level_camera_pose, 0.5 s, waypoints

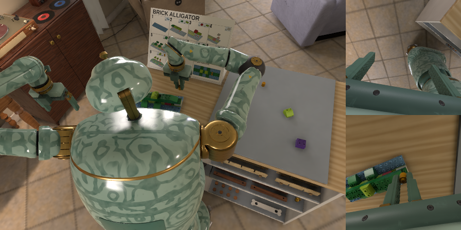R -49 746 667, 1 100 0, 92 -1 -39, 14. L -512 661 523, 0 100 0, 100 0 -5, 110. Base. Camera 857, -9 82 56, 99 11 0
R488687417501600500592499461014 L372665381500600500600500495110 B500500500

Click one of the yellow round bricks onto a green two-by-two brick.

R471692417500600501597500476000
